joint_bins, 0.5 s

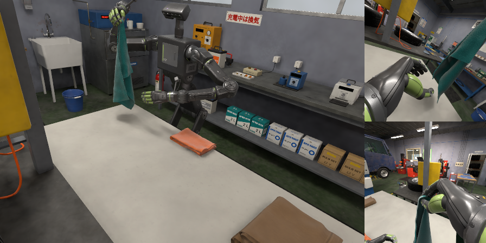R joints 85 26 -26 111 65 -85 63, 458 -34 1404, 22 72 -66, 87 15 46, 0, tips 16 45 122, 23 59 126, 4 58 127, -13 49 122, -27 51 109. L joints 0 66 -26 120 147 -11 -23, 410 151 1017, 6 -95 -31, -98 0 -20, 51, tips 15 -14 124, 21 -80 125, 4 -80 125, -13 -81 122, -27 -82 109. Torso joints 474. Base. Camera 1216 1194 1549, -65 -59 -47, -70 71 8

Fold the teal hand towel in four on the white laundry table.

127 128 128 128 128 128 128 0 128 128 128 128 128 128 128 128 128 128 128 128 128 128 128 100 56 146 117 94 143 140 102 128 119 128 128 133 128 128 131 128 128 130 128 128 130 128 129 128 128 128
